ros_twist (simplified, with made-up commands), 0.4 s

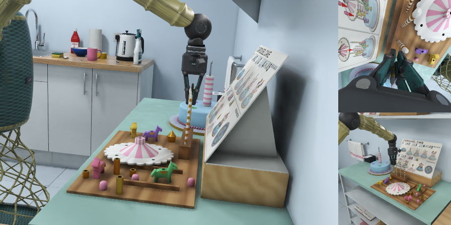R 879 -277 1004, 0 -1 -100, -100 5 0, 7. Base. Camera 852 -1409 1244, -4 97 -25, 100 6 8

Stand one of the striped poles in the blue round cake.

twist: {linear: {x: -0.001, y: -0.002, z: 0.125}, angular: {x: 0.00, y: 0.00, z: 0.00}}
gripper: {position: 0.000}
cmd_vel: {linear: {x: 0.000, y: 0.000}, angular: {z: 0.000}}
